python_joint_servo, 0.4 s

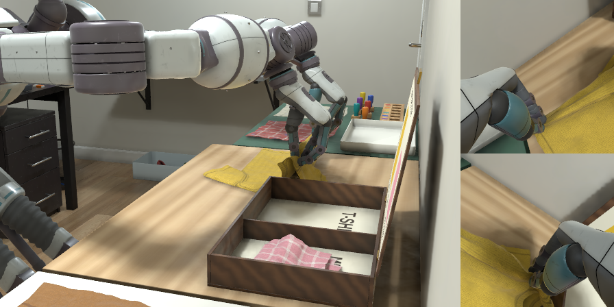R joints 131 26 -94 99 68 -81 77, 782 39 84, -18 1 -98, 98 -3 -18, 0, tips 21 46 154, 30 64 155, 6 65 154. L joints 116 59 -75 104 68 -77 43, 785 304 84, -17 0 -99, -98 3 17, 0, tips 20 -48 154, 30 -58 153, 6 -62 154. Torso joints 281. Base. Camera 998 -1203 438, -29 92 -27, 95 30 0
right.servo_j([2.284, 0.457, -1.644, 1.729, 1.190, -1.406, 1.350])
right.gripper.move(0.000)
right.move_thumb(0.021, 0.046, 0.154)
right.move_index(0.030, 0.064, 0.155)
right.move_middle(0.006, 0.065, 0.154)
left.servo_j([2.018, 1.037, -1.301, 1.820, 1.189, -1.350, 0.756])
left.gripper.move(0.000)
left.move_thumb(0.020, -0.048, 0.154)
left.move_index(0.030, -0.058, 0.153)
left.move_middle(0.006, -0.062, 0.154)
torso.move(0.281)
base.move(0.000, 0.000, 0.000)

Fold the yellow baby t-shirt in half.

right.servo_j([2.315, 0.444, -1.619, 1.687, 1.329, -1.455, 1.284])
right.move_thumb(0.026, 0.087, 0.134)
right.move_index(0.028, 0.035, 0.141)
right.move_middle(0.007, 0.053, 0.148)
left.servo_j([2.080, 1.019, -1.311, 1.785, 1.295, -1.461, 0.732])
left.move_thumb(0.027, -0.088, 0.135)
left.move_index(0.028, -0.035, 0.142)
left.move_middle(0.007, -0.050, 0.148)
torso.move(0.280)
